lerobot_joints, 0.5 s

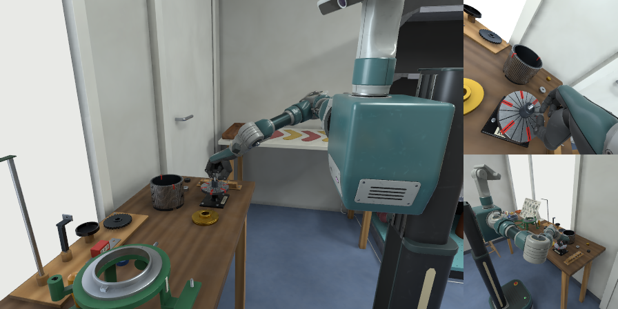R joints 103 89 -122 129 -145 53 -110, 454 -325 72, 11 -2 -99, 98 -16 11, 0, tips 18 37 106, 18 57 108, 6 44 68, -10 41 60, -22 40 54. Torso joints 648. Base. Camera 236 613 469, 16 -94 -29, -99 -17 0
{"j1.pos": 102.9, "j2.pos": 89.4, "j3.pos": -122.3, "j4.pos": 129.2, "j5.pos": -144.6, "j6.pos": 52.6, "j7.pos": -109.6, "grip.pos": 0, "thumb_x.pos": 17.7, "thumb_y.pos": 36.8, "thumb_z.pos": 106.2, "index_x.pos": 18.5, "index_y.pos": 56.7, "index_z.pos": 107.7, "middle_x.pos": 6.3, "middle_y.pos": 43.5, "middle_z.pos": 67.8, "ring_x.pos": -10.2, "ring_y.pos": 41.1, "ring_z.pos": 59.7, "little_x.pos": -21.7, "little_y.pos": 40.3, "little_z.pos": 54.1, "t1.pos": 647.6, "forward.pos": 0.0, "left.pos": 0.0, "turn_left.pos": 0.0}

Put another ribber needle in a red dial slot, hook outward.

{"j1.pos": 99.5, "j2.pos": 103.3, "j3.pos": -120.6, "j4.pos": 123.7, "j5.pos": -145.9, "j6.pos": 40.3, "j7.pos": -120.0, "grip.pos": 0, "thumb_x.pos": 17.7, "thumb_y.pos": 37.2, "thumb_z.pos": 105.7, "index_x.pos": 18.1, "index_y.pos": 56.7, "index_z.pos": 107.8, "middle_x.pos": 6.3, "middle_y.pos": 43.4, "middle_z.pos": 71.5, "ring_x.pos": -10.2, "ring_y.pos": 40.1, "ring_z.pos": 66.0, "little_x.pos": -21.8, "little_y.pos": 40.2, "little_z.pos": 58.7, "t1.pos": 647.6, "forward.pos": 0.1, "left.pos": 0.0, "turn_left.pos": 0.0}
